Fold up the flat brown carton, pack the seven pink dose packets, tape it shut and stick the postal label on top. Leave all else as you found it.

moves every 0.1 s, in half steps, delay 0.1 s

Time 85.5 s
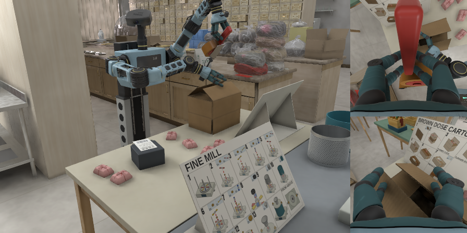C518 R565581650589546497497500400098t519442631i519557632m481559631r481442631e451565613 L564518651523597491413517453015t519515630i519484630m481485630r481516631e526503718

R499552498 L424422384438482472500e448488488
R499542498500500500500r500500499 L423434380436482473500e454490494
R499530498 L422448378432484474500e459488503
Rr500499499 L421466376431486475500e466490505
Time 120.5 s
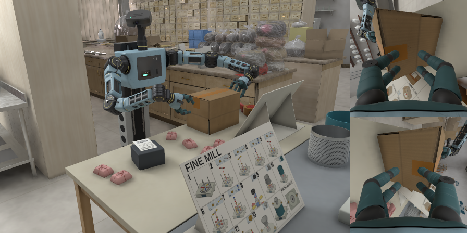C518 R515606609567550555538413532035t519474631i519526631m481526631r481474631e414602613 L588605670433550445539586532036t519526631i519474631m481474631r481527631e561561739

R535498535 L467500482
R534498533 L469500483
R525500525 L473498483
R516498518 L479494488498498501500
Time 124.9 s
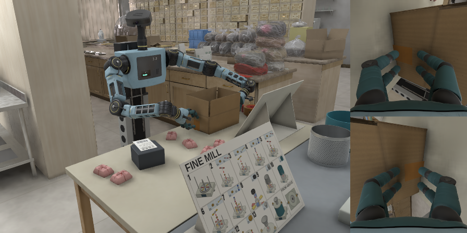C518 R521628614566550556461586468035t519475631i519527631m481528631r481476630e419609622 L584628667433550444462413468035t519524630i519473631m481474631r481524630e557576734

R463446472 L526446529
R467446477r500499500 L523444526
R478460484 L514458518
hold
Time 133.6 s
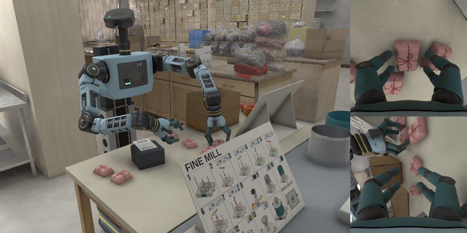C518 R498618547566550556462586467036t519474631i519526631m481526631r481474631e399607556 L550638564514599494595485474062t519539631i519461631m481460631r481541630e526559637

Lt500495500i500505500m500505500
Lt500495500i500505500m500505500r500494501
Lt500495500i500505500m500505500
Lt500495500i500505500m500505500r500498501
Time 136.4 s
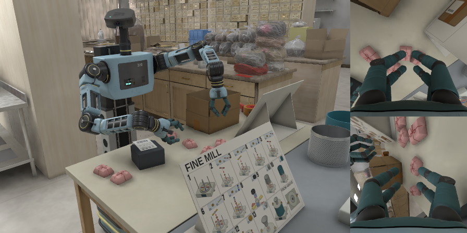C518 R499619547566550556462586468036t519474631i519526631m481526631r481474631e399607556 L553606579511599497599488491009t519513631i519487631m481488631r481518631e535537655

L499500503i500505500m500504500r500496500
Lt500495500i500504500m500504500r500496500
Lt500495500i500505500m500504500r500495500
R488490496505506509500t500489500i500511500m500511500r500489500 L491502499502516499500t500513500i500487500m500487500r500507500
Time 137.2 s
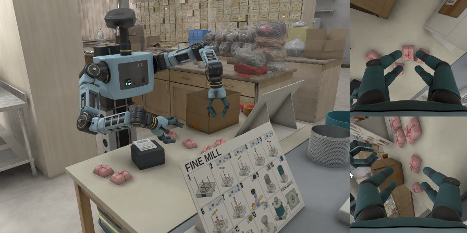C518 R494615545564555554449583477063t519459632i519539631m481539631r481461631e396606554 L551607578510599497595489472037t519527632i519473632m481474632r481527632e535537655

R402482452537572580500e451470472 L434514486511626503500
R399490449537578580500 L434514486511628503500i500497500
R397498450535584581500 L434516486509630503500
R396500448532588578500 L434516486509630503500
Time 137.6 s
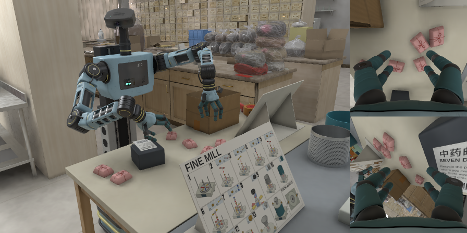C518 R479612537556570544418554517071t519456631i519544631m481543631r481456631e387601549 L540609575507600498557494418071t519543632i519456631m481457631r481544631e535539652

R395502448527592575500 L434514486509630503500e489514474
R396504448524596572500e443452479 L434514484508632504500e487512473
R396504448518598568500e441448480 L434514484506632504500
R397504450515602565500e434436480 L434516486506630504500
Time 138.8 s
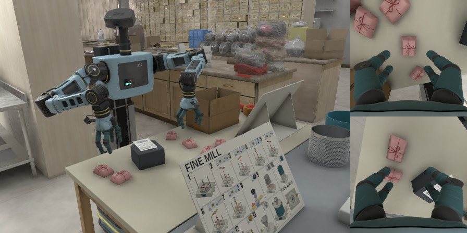C518 R429615511510599506534491594071t519456631i519544631m481543631r481456631e359577545 L514615569500600500408500462072t519544632i519456631m481456631r481544631e530545643

R463500485494540515500
hold
hold
hold
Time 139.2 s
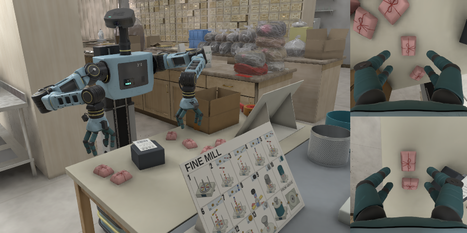C518 R421615507500600500560499580071t519456631i519544631m481543631r481456631e356574545 L514615569500600500407500463072t519544632i519456631m481456631r481544631e530545643

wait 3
R501498504
R504498505 L501500504
hold
hold
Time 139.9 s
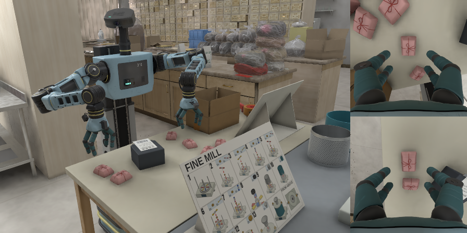C518 R421615507500600500561500580071t519456631i519544631m481543631r481456631e356574545 L514615569500600500407500462072t519544632i519456631m481456631r481544631e530545643

L501498504
hold
hold
R499534504 L501534504
R499570504 L501572504
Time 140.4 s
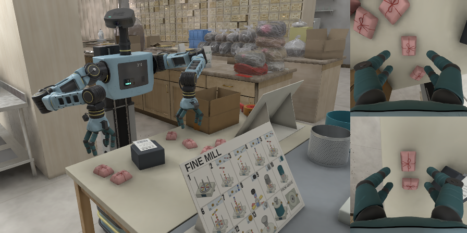C518 R422615507500600500561500580071t519456631i519544631m481543631r481456631e357574545 L514615569500600500407500462072t519544632i519456631m481456631r481544631e530545643

R499600504 L499600504
R501606504 L501606502
R499596504 L499596503
R499580504 L499580504
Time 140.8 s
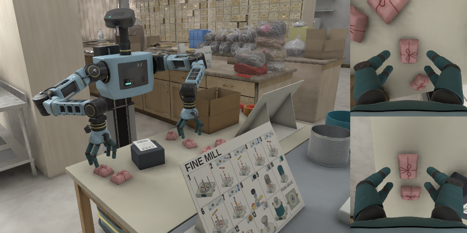C518 R422630507500600501561500580071t519456631i519544631m481543631r481456631e356577546 L515630569500600501407500462072t519544632i519456631m481456631r481544631e530552641

R499560504 L499560504
R499542504 L499544504
R499526504 L501528504
L501512502
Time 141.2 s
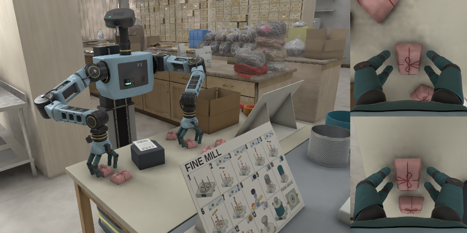C518 R422640508500600501561500580071t519456631i519544631m481543631r481456631e356581547 L514640569500600501407500462072t519544632i519456631m481456631r481544631e529558640

hold
hold
hold
Rt500504500i500495500m500494500r500505500 Lt500496500i500505500m500505500r500495500
hold
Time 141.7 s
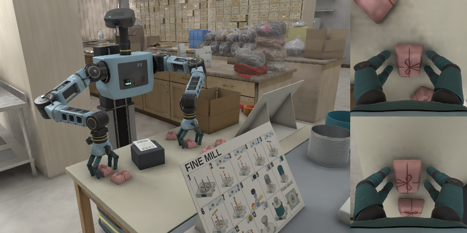C518 R422641508500600500561500580071t519456631i519544631m481543631r481456631e356581548 L515641569500600500407500462072t519544632i519456631m481456631r481544631e529559640

Rt500504500i500495500r500505500 Li500505500m500505500
R501498502t500505500i500495500m500495500r500505500 Lt500496500i500505500m500505500r500495500
Rt500505500i500495500m500495500r500505500 Lt500496500i500505500m500505500r500495500
Rt500505500i500495500m500495500r500505500 Lt500496500i500505500m500505500r500495500
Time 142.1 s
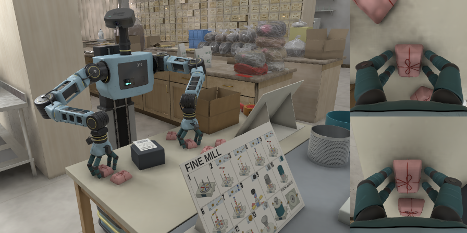C518 R422641508500600500561500580061t519461631i519538631m481537631r481462631e356581548 L515641569500600500407500462061t519539632i519461631m481462631r481538631e529559640

Rt500505500i500495500m500495500r500505500 Lt500496500i500505500m500505500r500495500
Rt500505500i500495500m500495500r500505500 Lt500495500i500505500m500505500r500495500
Rt500505500i500495500m500500501r500505500 Lt500495500i500505500m500505500r500495500
Rt500501500i500499500m500499500r500501500 Lt500499500i500501500m500501500r500499500
Rt500504499i500494499m500493499r500506499 Lt500497499i500506499m500506499r500494499
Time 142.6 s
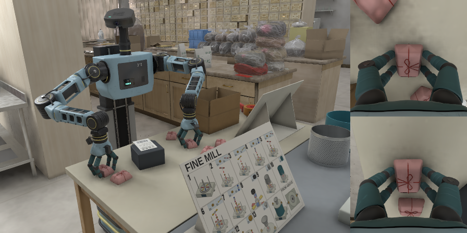C518 R422641507500600500561500580051t519466631i519534631m481534631r481466631e357581548 L515641569500600500407500462051t519534632i519466631m481466631r481534631e529559640

Rt500507498i500488498m500486497r500511498 Lt500493498i500512498m500512498r500489498
Rt500509498i500485497m500484497r500514497 Lt500491498i500515497m500515497r500485497
hold
R499496503i500487498m500486498r500513498 Li500513498
R499494503 L499494503m500513498r500487498
R499486503 L499484503
R501474502 L501468504
R501454502500498500500 L504444505
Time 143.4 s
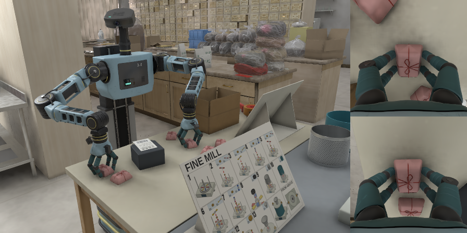C518 R422641507500600500561500580048t519467630i519532631m481532631r481467631e356581548 L514641569500600500407500462048t519532631i519468631m481468631r481532631e529558640

R501428504500494500500 L507414508
R499404504500488500500 L511386515
R499386503498480501500 L521366525
R499386503500476500500 L530354532
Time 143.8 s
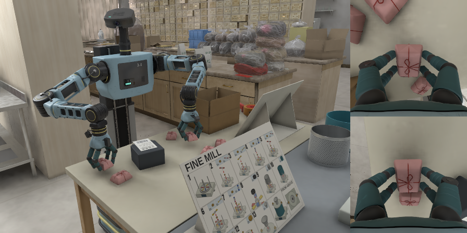C518 R422631507500600500558500581048t519467630i519532631m481532631r481467631e356578547 L515629570500600500407500462048t519532631i519468631m481468631r481532631e531552642

R499396503500474500500 L536348539e516428549
R499422504500478500500 L539348542
R499452503 L539352542
R499476503500492500500 L536364539
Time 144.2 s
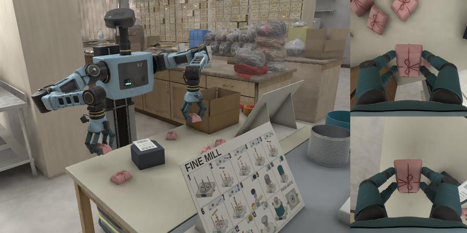C518 R422615508500600500547500588048t519467630i519532631m481532631r481467631e356574545 L521606575500600499407500462048t519532631i519468631m481468631r481532631e534541650

L530382534
L523412526
L514448516
hold
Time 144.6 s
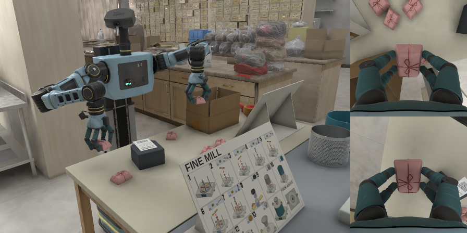C518 R422612507500600500544500590048t519467630i519532631m481532631r481467631e356573545 L526586580500600500407500462048t519532631i519468631m481468631r481532631e535534657

L502492506
hold
hold
B500500501
B503504508
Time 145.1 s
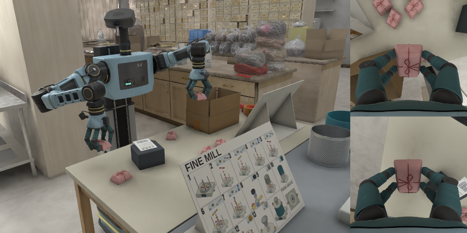C518 R422612507500600500544500590048t519467630i519532631m481532631r481467631e356573545 L527583581500600500407500462048t519532631i519468631m481468631r481532631e535533657

B508511521
B514519536
B519526549
B523532560
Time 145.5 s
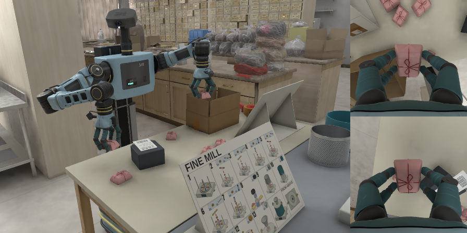C518 R434612508501600500539500592048t519467630i519532631m481532631r481467631e368573542 L535583587501600500410501457048t519532631i519468631m481468631r481532631e540533664

B525536569
B527538574
B527539574
R497498503 B526538571
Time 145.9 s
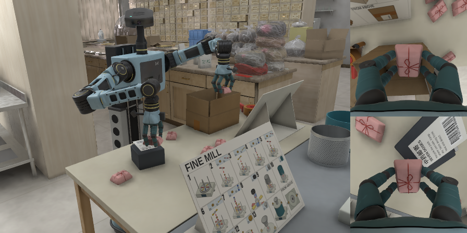C518 R481612517500600500520500598048t519467630i519532631m481532631r481467631e409573537 L565583614500600500420500440048t519532631i519468631m481468631r481532631e553533691

B524535566
B521530558
B517523546
B512516532
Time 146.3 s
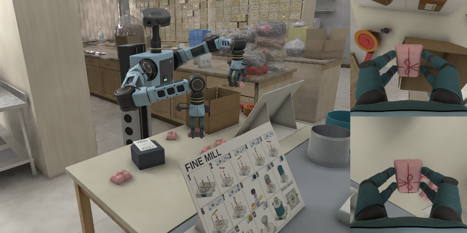C518 R525612535500600500501500600048t519467630i519532631m481532631r481467631e449573540 L588584647500600500433500426048t519532631i519468631m481468631r481532631e562533719

B506508516
hold
hold
hold
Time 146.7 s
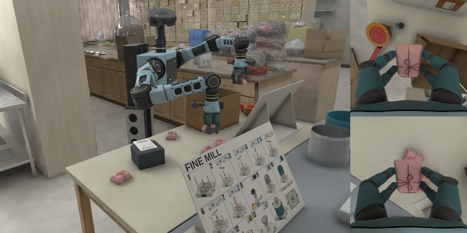C518 R537612543500600500495500600048t519467630i519532631m481532631r481467631e462573543 L593583658500600500437500422048t519532631i519468631m481468631r481532631e563533728

hold
hold
hold
hold
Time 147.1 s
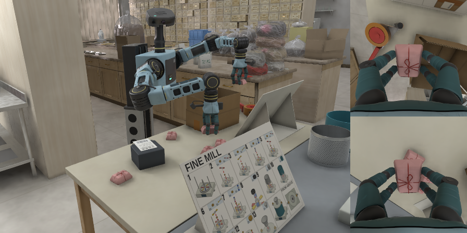C518 R537612542500600500495500600048t519467630i519532631m481532631r481467631e462573543 L593583657500600500437500422048t519532631i519468631m481468631r481532631e563533728

hold
R502488520500472500500 L507498535
R509478541499442498500 L520500573
R516468560499414498500e525498500 L531500608
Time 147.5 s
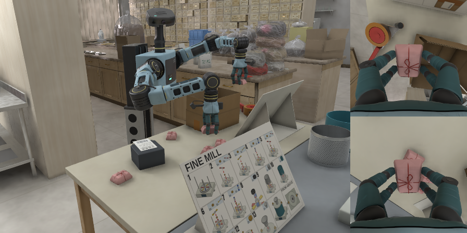C518 R537612542500600500492500600048t519467630i519532631m481532631r481467631e462573543 L593583658500600500437500422048t519532631i519468631m481468631r481532631e563533728

R518464572497400499500e531490498 L535500625
R516462575497392499500e533486498 L538498633
R516462575497390499500e537484498 L536498634
R518462574499388498500e542486501 L535498632
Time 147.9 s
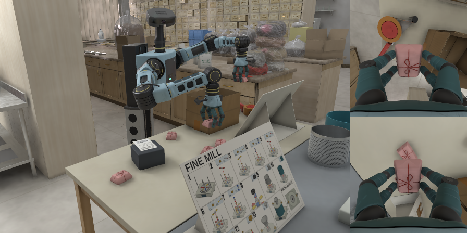C518 R540607552501600499444501583048t519467630i519532631m481532631r481467631e466572543 L599583676500600500437500422048t519532631i519468631m481468631r481532631e561535742

R518460574499388498500e542482501 L535500625
R518460574497386499500e545480502 L531500612
R519460576497386499500e549470503 L524500591
R518462574497386499500e550468505 L516498560
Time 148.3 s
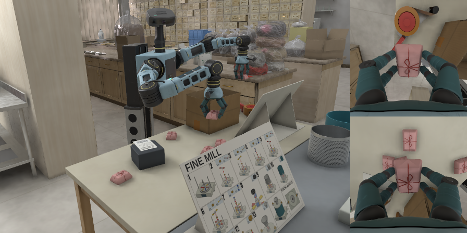C518 R543601564502600499406502535048t519467630i519532631m481532631r481467631e473569543 L605583696500600500437500422048t519532631i519468631m481468631r481532631e556537755

R518462574497386499500e553470508
R518460574497388499500e554468510
R518460574496388499500e554462512
R518460574496388499500e552452512
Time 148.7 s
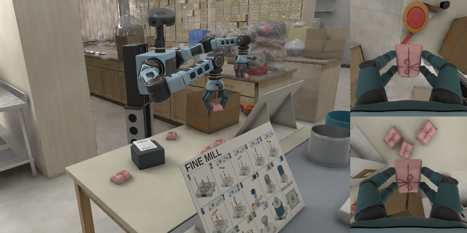C518 R547595576503600499404503472048t519467630i519532631m481532631r481467631e481564543 L607583703500600500437500422048t519532631i519468631m481468631r481532631e554538758

R518462574496386499500e554452516
R516466575496386499500e551456519 Le501500497
R516470575496386499500e552462523
R516476575496388499500e551462525
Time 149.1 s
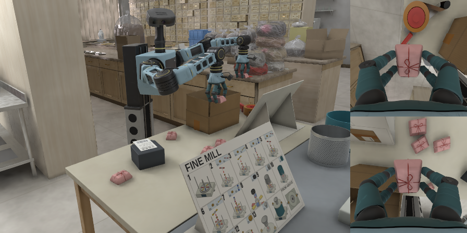C518 R550589588504600498439501421048t519467630i519532631m481532631r481467631e489557546 L607583703500600500437500422048t519532631i519468631m481468631r481532631e554538758

R518482574496388499500e551472527
R518488574494388500500e555480532
R518494574494386500500e554480535
R518496574494386500500e550474536
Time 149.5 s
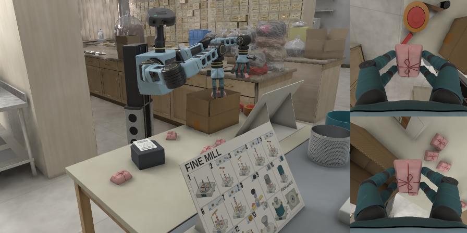C518 R554586600505600498498498400048t519467630i519532631m481532631r481467631e498552550 L607583703500600500437500422048t519532631i519468631m481468631r481532631e554538758

R518496574494386500500
R518496572494388500500
R518496572494388500500
R518498572492388501500
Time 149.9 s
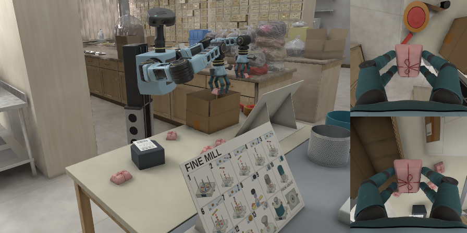C518 R557585612506600497557494418048t519467630i519532631m481532631r481467631e506549556 L607583703500600500437500422048t519532631i519468631m481468631r481532631e554538758

R518498574492386501500
R518498574492386501500
R518496574492386501500e543490553
R516496575492388501500e537474553
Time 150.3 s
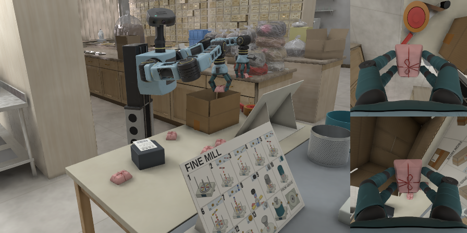C518 R561585624507600497594492468048t519467630i519532631m481532631r481467631e515548564 L607583703500600500437500422048t519532631i519468631m481468631r481532631e554538758

R516498573492388501500e532472553
R516504568492394501500
R516518562492402501500
R518544547494422500500
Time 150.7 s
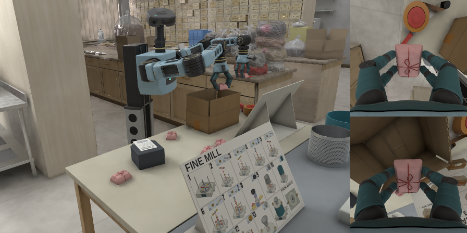C518 R564585636508600496595493529048t519467630i519532631m481532631r481467631e521545573 L607583703500600500437500422048t519532631i519468631m481468631r481532631e554538758

R517574532496444499500
R516606516497466499500
R515628506
R512640498
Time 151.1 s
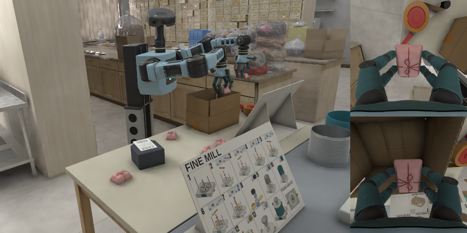C518 R567595642509600496578495562048t519467630i519532631m481532631r481467631e524549578 L607583704500600500437500422048t519532631i519468631m481468631r481532631e554538758

R511644496
R507640496
R503634495
R499618496
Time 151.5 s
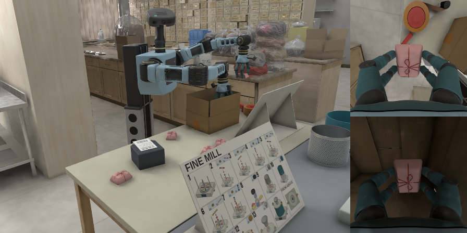C518 R570618642509599496576495564048t519467630i519532631m481532631r481467631e525559579 L607583703500600500437500422048t519532631i519468631m481468631r481532631e554538758

R499598496 L496498499
R497572497
R497550499
hold
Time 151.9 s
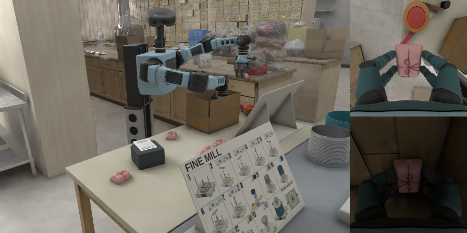C518 R570635642509599496576495564048t519467630i519532631m481532631r481467631e525567580 L607583703500600500437500422048t519532631i519468631m481468631r481532631e554538758

R497512499
hold
hold
hold
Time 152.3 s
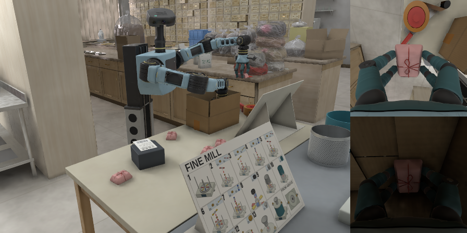C518 R570638642510599497577495564048t519467630i519532631m481532631r481467631e525568580 L607583704500600500437500422048t519532631i519468631m481468631r481532631e554538758

hold
hold
L496498495
hold
hold
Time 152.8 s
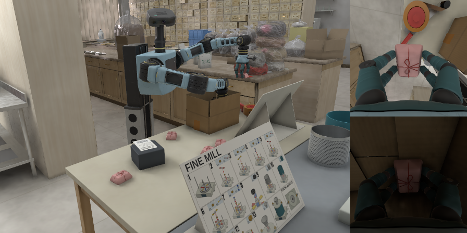C518 R570638642510599497577495564048t519467630i519532631m481532631r481467631e525569580 L607583703500600500437500422048t519532631i519468631m481468631r481532631e554538758

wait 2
Rt500503500i500493499m500493499r500506500
Rt500500501i500500499m500499500r500499500
Rt500498500i500502500m500502500r500498500
R497500499t500496500i500504500m500504500r500496500
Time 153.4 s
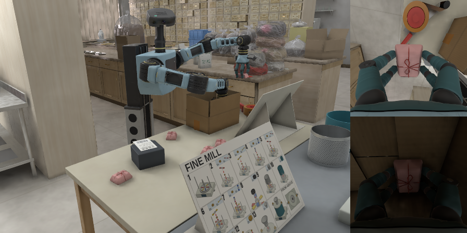C518 R570638642510599497577495564049t519466631i519532631m481532631r481466631e525569580 L607583703500600500437500422048t519532631i519468631m481468631r481532631e554538758

Rt500490500i500511501m500512500r500490500
Rt500479500i500523500m500521500r500481500
Rt500483500i500519500
Rt500490500i500512500
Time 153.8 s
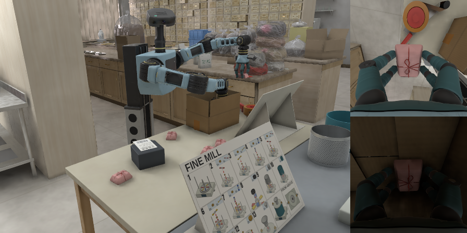C518 R570639642510599497577495564069t519456631i519542632m481542632r481458631e525569580 L607583703500600500437500422048t519532631i519468631m481468631r481532631e554538758

hold
Ri500501500
R497484499
R497460499r500499500
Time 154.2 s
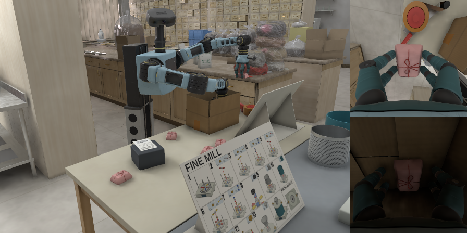C518 R570639642510599496577495564091t519446631i519554631m481553631r481447631e525569580 L607583703500600500437500422048t519532631i519468631m481468631r481532631e554538758

R497432499
R497410499
R496394499
R492378501
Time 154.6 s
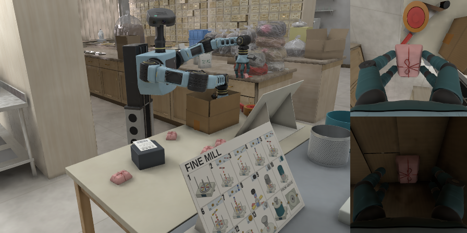C518 R570630642510599497577495564091t519446631i519554631m481554631r481446631e525565579 L607583703500600500437500422048t519532631i519468631m481468631r481532631e554538758

R488364502
R484352503
R483350499501504502500
R481354494501512502500
